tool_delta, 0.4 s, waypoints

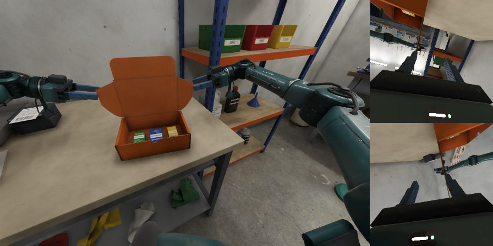R 41 193 528, -96 26 -12, 11 -6 -99, 68. L -323 191 441, 90 26 35, -38 5 92, 68. Base. Camera 1213, 0 60 80, 100 0 0

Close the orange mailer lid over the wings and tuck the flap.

R498521510494499499501 L497479510506499501501 B500500500
